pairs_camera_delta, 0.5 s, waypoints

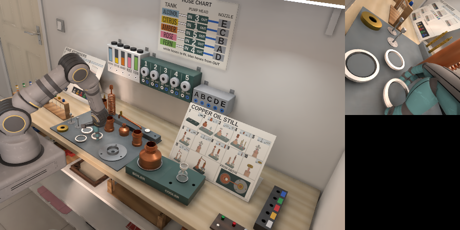R -397 107 1384, -9 87 49, -32 -49 81, 52, tips 13 7 104, 21 71 106, 5 72 105. Base. Camera 1590, 9 -87 -49

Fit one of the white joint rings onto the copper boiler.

position x=+41 y=-31 z=-49 rotation rx=-0.5 ry=+5.6 rz=+3.0 grip=-15 thumb thumb_x=+1 thumb_y=+12 thumb_z=-1 index index_x=-1 index_y=-7 index_z=+0 middle middle_x=+0 middle_y=-7 middle_z=-1
